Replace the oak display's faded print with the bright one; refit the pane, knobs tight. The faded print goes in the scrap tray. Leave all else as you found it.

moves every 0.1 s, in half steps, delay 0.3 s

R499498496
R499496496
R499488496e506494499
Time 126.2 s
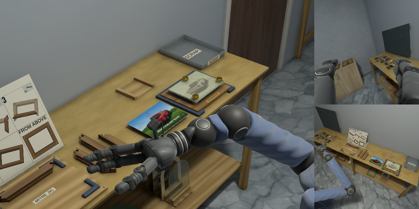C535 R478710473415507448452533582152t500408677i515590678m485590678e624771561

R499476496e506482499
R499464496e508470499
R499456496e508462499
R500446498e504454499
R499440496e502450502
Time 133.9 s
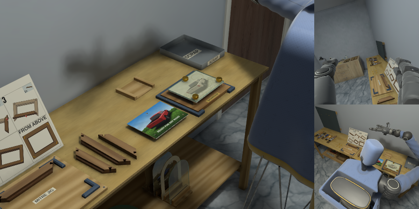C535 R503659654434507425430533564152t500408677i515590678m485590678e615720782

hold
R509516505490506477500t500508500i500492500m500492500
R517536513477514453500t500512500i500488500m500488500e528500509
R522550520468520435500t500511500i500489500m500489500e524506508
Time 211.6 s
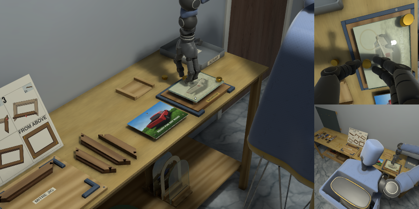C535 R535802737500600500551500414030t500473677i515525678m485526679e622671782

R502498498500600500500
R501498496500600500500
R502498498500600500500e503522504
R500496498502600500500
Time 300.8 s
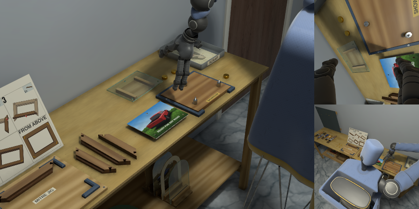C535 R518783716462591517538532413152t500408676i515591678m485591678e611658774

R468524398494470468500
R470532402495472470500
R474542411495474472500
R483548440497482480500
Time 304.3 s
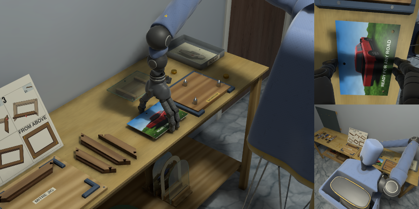C535 R506813672502600498578497438148t500413677i515583678m485583678e563675748

hold
R500496498
R499484496
R501468496
R502442498e512460500
R507422505e523446506
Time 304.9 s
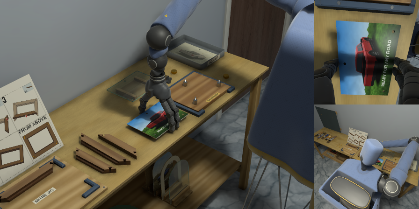C535 R506813672502600498578497438144t500416677i515583678m485583679e563675748

R521424527e543448523
R537442550e563462544
R553468570e575478556
R557488579e580490561
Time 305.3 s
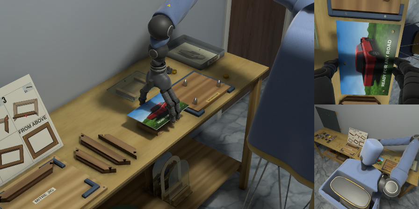C535 R507803672501600498578498438144t500416677i515583678m485583679e566667749

R559498583e579498557
R561498581e583500556
R561498581e587500554
R561498581e590500551
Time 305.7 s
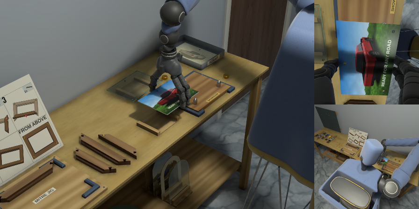C535 R518795688501600498578498438144t500416677i515583678m485583679e581661759

R561498583e592504549
R561498583e593504544
R561498583e594502540
R558500577e589508535
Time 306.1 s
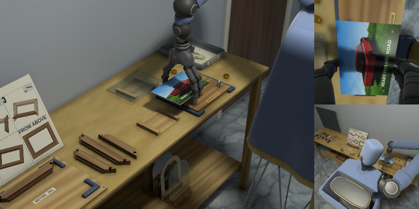C535 R529795703501600498578498438144t500416677i515583678m485583679e600660770

R548514563e570516528
R532530543e542522519
R516532522e516524511
R505524507
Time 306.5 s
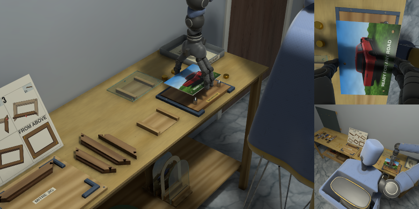C535 R544796723501600498578498438144t500416677i515583678m485583679e620661779

R502514500
R502508498
hold
R500500498t500519504i500483504
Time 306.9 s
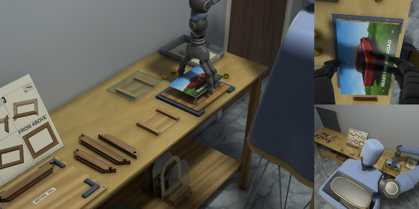C535 R547802727502600498578497438144t500416677i515583678m485583679e625665781

hold
hold
hold
R501500496
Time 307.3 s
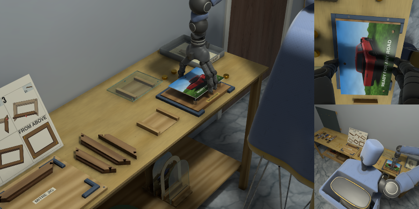C535 R547803728502600498578498438144t500416677i515583678m485583679e625666781

R501504496500500502500
R502508498
R500510498
R500510498
R500510498
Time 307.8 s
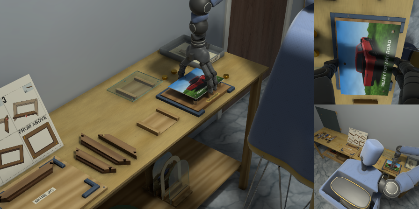C535 R547804727501600498578498438144t500416677i515582678m485583679e625666782

R500510498
R499510496
R501506496
hold
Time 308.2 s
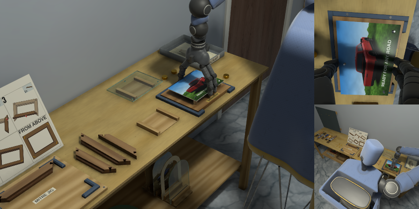C535 R547807728501600498578498438144t500416677i515582678m485583679e625668782

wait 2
Rt500509502i500491502m500493502
Rt500499500i500500501m500500501
Rt500499500i500502500m500502500
R500498498t500498500i500503500m500503500
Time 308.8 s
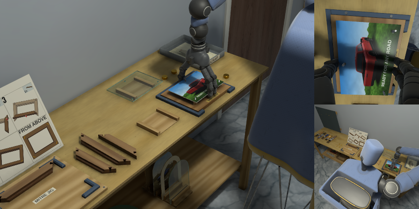C535 R547808727501600498578498438144t500416677i515582678m485583679e624669782

Rt500497500i500503500m500503500
Rt500495500i500505500m500504500
Ri500504500m500503500
Rm500502500
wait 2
R500484498
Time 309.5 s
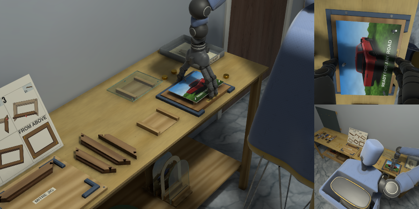C535 R547809727501600498578498438152t500408677i515590678m485589678e624670782

R500460498
R493432497503500504500e522460496
R483412497506500511500e529444493
R461412499516500524500
R435428501525498540500
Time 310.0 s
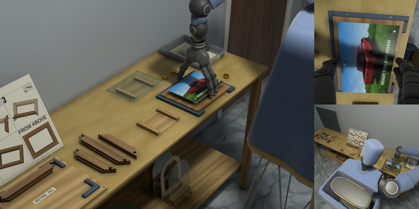C535 R547805728501600498578498438152t500408677i515590678m485590678e625668782

R413446503529498548500
R405456505526498546500
R399468506521498537500e468502491
R396478506513498526500e457506489
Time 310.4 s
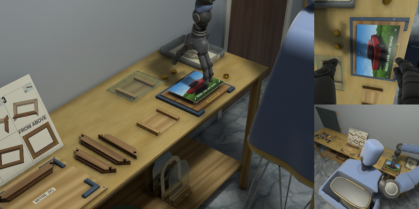C535 R539789728484598509577518439152t500408677i515590678m485590678e629657780

R392492507504500509500e445512487
R390506509495500493500e430518482
R388522512486498478500e412520471
R390532511482498465500
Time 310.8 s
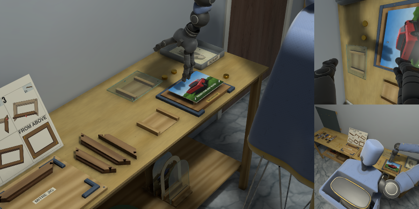C535 R517782730459589522570546445152t500408677i515590678m485590678e622656778

R402542509478498457500
R412548507478500457500
R432552504482500465500
R458552501490500477500
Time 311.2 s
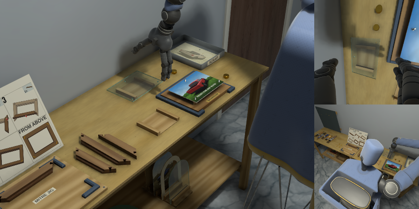C535 R495786733473595514576530442152t500408677i515590678m485590678e603659771

R482544499496500491500
R498530500500500498500e478522490
R502518498
R501510496
